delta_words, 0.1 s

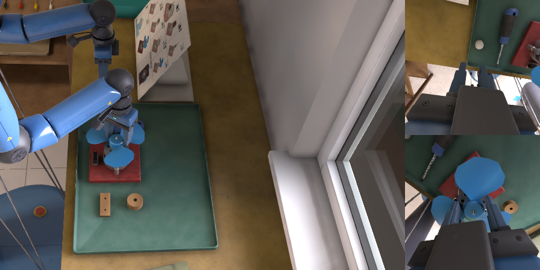R -82 1264 1004, 0 100 0, 91 0 -42, 49. L -149 1221 1222, 0 100 0, 10 0 -99, 26. Base. Camera 1399, 10 77 63, 99 -13 0

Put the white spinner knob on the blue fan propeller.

R right 0 L tipaway 0 B500500500
